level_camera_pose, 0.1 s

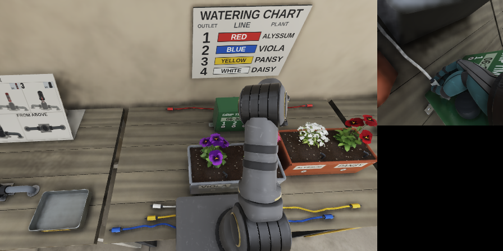R 309 671 480, 43 87 24, -88 47 -11, 9, tips 13 27 104, 20 48 105, 5 48 105. Base. Head -3 53. Camera 1559, 0 80 60, 100 0 0
R577668370543587524412547489009t500500500i500500500m500500500 B500500500 E500500

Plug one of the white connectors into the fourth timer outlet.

R577667372543587524412547489000t502525489i497486494m500488494
